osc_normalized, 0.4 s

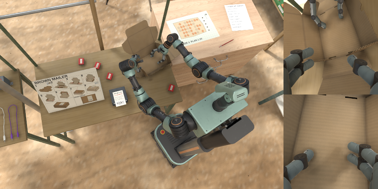R 643 -37 23, -2 55 -83, 98 15 8, 60, tips 0 -40 146, 12 38 146, -12 38 147. L 633 140 146, 20 -60 -78, -88 23 -40, 60, tips 0 39 146, 12 -38 146, -12 -38 146. Base. Camera 40 595 1601, 24 -22 -95, -54 -84 6

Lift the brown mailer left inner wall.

[0.000, -0.002, 0.000, 0.000, 0.000, 0.000, 0.28, 0.000, 0.008, 0.000, 0.000, 0.000, 0.000, 0.000, 0.000, 0.000, 0.017, -0.407, -0.197, -0.088, 0.411, 0.423, 0.05, 0.000, 0.000, 0.000, 0.000, 0.000, 0.000, 0.000, 0.000, 0.000, 0.000, 0.000, 0.000]
